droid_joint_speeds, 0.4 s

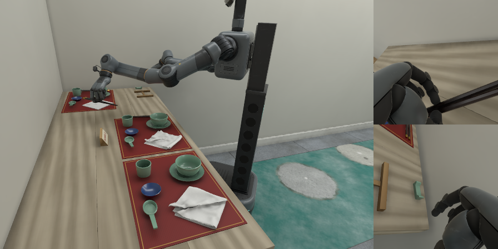R joints 34 34 -38 92 13 -74 37, 673 -200 869, 6 -23 -97, 100 6 5, 45, tips 17 4 124, 27 88 125, 6 44 75, -13 41 66. L joints 46 38 -25 57 13 -102 101, 651 482 889, 0 0 -100, 12 -99 0, 3, tips 17 -31 108, 25 -55 109, 6 -45 64, -14 -43 56. Torso joints 640. Base. Camera -177 1406 1319, 30 -85 -42, -93 -35 5

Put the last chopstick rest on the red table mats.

[0.31, -0.08, -0.21, -0.46, 0.17, 0.50, -0.55, 0.53, 0.000, 0.000, 0.000, 0.000, 0.000, 0.000, 0.000, 0.000, 0.000, 0.000, 0.000, 0.000, 0.00, 0.00, 0.00, 0.00, 0.00, 0.00, 0.00, 1.00, 0.000, 0.000, 0.000, 0.000, 0.000, 0.000, 0.000, 0.000, 0.000, 0.000, 0.000, 0.000, 0.000, 0.000, 0.000, 0.000]
